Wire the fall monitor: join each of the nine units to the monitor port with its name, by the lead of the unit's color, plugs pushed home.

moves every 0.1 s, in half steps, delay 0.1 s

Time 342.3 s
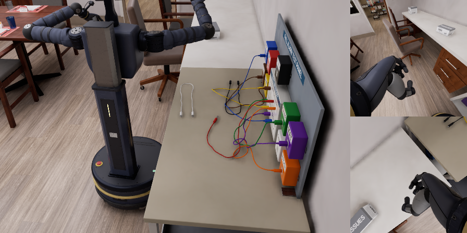C535 R551681787519566572535564432014t518527607i517568608m506544575r490540566l478539559e540664701 L374679780549587492484500401013t517473607i517433607m506457574r490460566l479461559e279659714

L501498498 B500500433
R501500498 B500500428
L502500501 B500500424
B500500422
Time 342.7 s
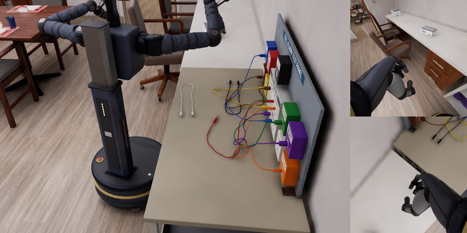C535 R575680754533566567520564426014t518527607i517568608m506544575r490540566l478539559e546664674 L400679784547587482464500407013t517473607i517433607m506457574r490460566l479461559e292659739

R501500498 B500500422
B500500424
B500500428
B500500433
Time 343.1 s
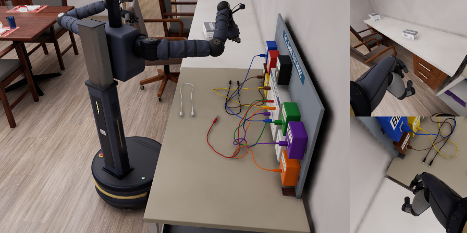C535 R593681713548566557503564424014t518527607i517568608m506544575r490540566l478539559e546664641 L429679783541587471443500418013t517473607i517433607m506457574r490460566l479461559e314659764

B500500440
R499498502 B500500448
L497500500 B500500458
R498500503 B500500469
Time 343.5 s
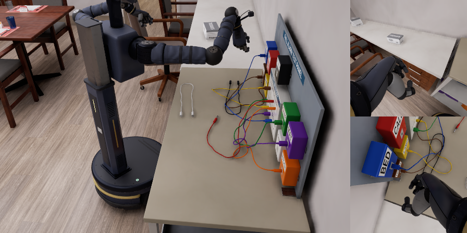C535 R599681680557566548489564424014t518527607i517568608m506544575r490540566l478539559e541664616 L450679777535587465430500429013t517473607i517433607m506457574r490460566l479461559e335659779

R498500503 B500500480
L497500500
R499498504 L496500502
hold
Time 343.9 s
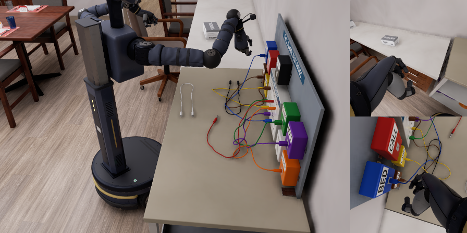C535 R600681671559566545485564425014t518527607i517568608m506544575r490540566l478539559e537664608 L456679775534587463426500433013t517473607i517433607m506457574r490460566l479461559e343659784

hold
hold
hold
R477502478494490501500
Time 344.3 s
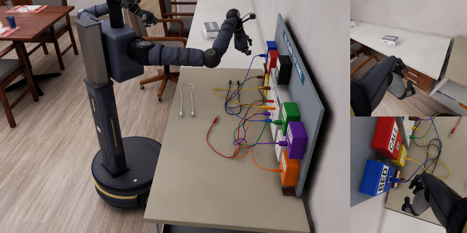C535 R600680672559566545486564425014t518527607i517568608m506544575r490540566l478539559e538664608 L455679775534587463426500433013t517473607i517433607m506457574r490460566l479461559e343659783

R453504455490480500500
R435504434487474500500
R424504421484468501500
R416508415482464501500
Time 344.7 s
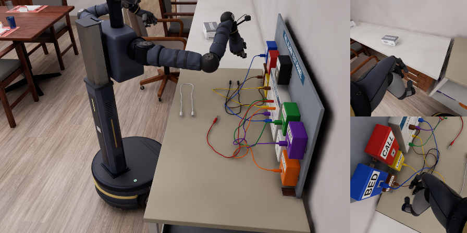C535 R589681661552570549498558419014t518527607i517568608m506544575r490540566l478539559e534664597 L455679775534587463426500433013t517473607i517433607m506457574r490460566l479461559e343659783

R412508414480464500500
R412508414480464497500
R413508413481462496500
R415514409481462496500
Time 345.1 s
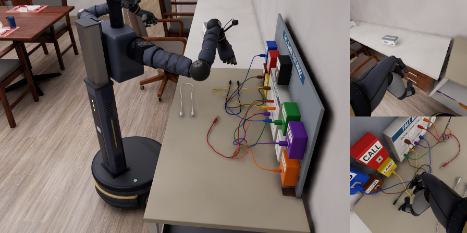C535 R570684643540576550522546414014t518527607i517568608m506544575r490540566l478539559e521662574 L456679775534587463426500433013t517473607i517433607m506457574r490460566l479461559e343659783

R419518407482464494500
R430528403482464494500e346466405
R442536397482462491500e327472424
R457544393483462490500e321476446
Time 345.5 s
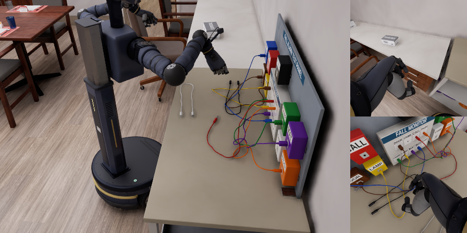C535 R553689622531581550548532418014t518527607i517568608m506544575r490540566l478539559e493655551 L455679775534587463426500433013t517473607i517433607m506457574r490460566l479461559e343659783

R469552392486464489500e326482470
R476558392486464489500e341496486
R479560392485464486500
R480562393486464485500
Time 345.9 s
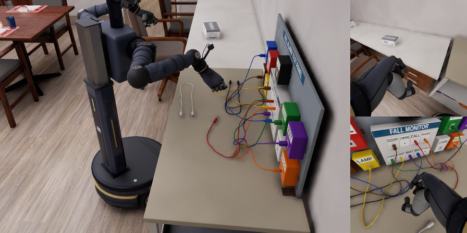C535 R546701599524584548571519432014t518527607i517568608m506544575r490540566l478539559e456652543 L455679775534587463426500433013t517473607i517433607m506457574r490460566l479461559e343659783

R482564394489464484500
R485568406489464484500
R487568423491468486500e490454510
R493562452494480488500e522454504
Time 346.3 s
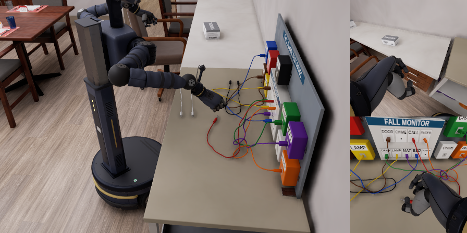C535 R543716577521585548588505452014t518527607i517568608m506544575r490540566l478539559e437650546 L455679775534587463426500433013t517473607i517433607m506457574r490460566l479461559e343659783

R498552476495490494500e522488497
R499534494e514514495
R500516497e502514497
R500506500e498508499
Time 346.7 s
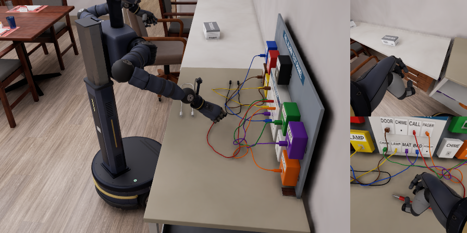C535 R542725572521586547591500459014t518527607i517568608m506544575r490540566l478539559e440646546 L456679775534587463426500433013t517473607i517433607m506457574r490460566l479461559e343659783

R502502501501500498500e503506500
Re500502500
hold
hold
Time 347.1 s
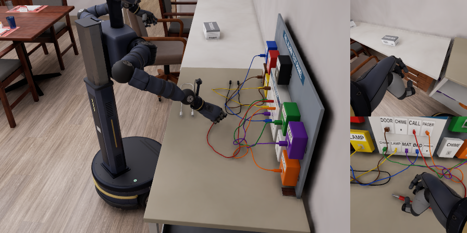C535 R542726572522585547591500458014t518527607i517568608m506544575r490540566l478539559e441647546 L455679775534587463426500433013t517473607i517433607m506457574r490460566l479461559e343659783

hold
R496516509
R495532516
R498538513500502500500
R500534507e502536497
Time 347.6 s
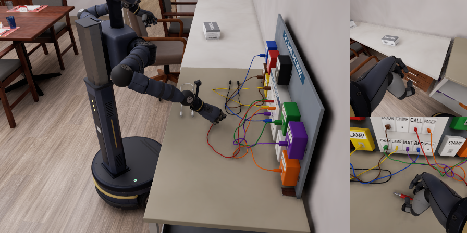C535 R541729574522585547591500459014t518527607i517568608m506544575r490540566l478539559e439653545 L455679775534587463426500433013t517473607i517433607m506457574r490460566l479461559e343659783

R500526503
R499518502
hold
R498504499
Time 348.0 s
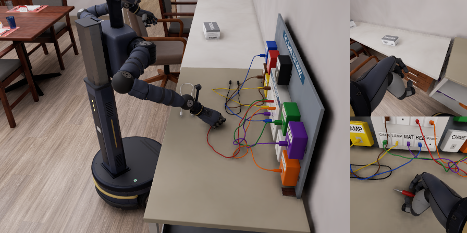C535 R541735575522585547591500458014t518527607i517568608m506544575r490540566l478539559e439659545 L456679775534587463426500433013t517473607i517433607m506457574r490460566l479461559e343659783

hold
Rt500505500i500495500
hold
Ri500494500
